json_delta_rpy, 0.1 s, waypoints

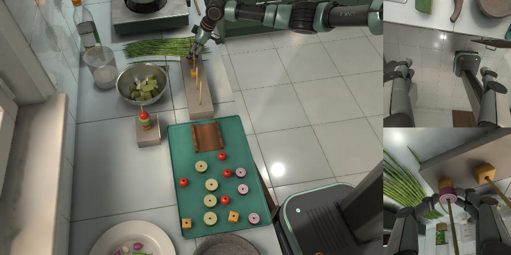R 543 -685 91, 41 -9 -91, 40 91 8, 27, tips 0 -22 144, 12 22 145, -12 22 146. L 410 364 278, 0 0 -100, 0 -100 0, 126, tips 0 75 145, 12 -74 147, -12 -74 147. Base. Camera 768 300 1014, -12 -55 -82, -97 25 -3

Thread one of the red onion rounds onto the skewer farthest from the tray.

{"right": {"position": {"x": -2.2, "y": 1.3, "z": -18.6}, "rotation": {"roll": 0.5, "pitch": 0.9, "yaw": 0.0}, "grip": 0.09, "thumb": {"thumb_x": 0.0, "thumb_y": 27.7, "thumb_z": -12.9}, "index": {"index_x": 0.0, "index_y": -21.8, "index_z": -6.9}, "middle": {"middle_x": 0.0, "middle_y": -24.0, "middle_z": -9.0}}, "left": {"position": {"x": 0.9, "y": -0.9, "z": 0.1}, "rotation": {"roll": 0.1, "pitch": 0.0, "yaw": 0.0}}, "base": {"forward": 0.1, "left": 0.1, "turn_left": 0.0}}
